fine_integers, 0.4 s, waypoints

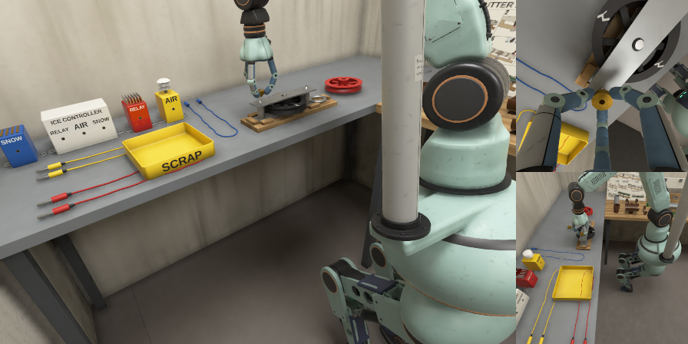R 439 199 907, -1 0 -100, -97 -23 1, 26, tips 0 -21 146, 19 10 146, -18 11 146. Base. Camera -373 559 1180, 78 -32 -53, -42 -90 -8
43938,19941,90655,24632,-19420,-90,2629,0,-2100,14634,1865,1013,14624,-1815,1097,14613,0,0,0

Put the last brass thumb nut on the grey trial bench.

50817,19651,92184,18808,-25133,-115,1145,0,-1201,14232,782,424,14126,-726,515,14114,-9,-5,-2
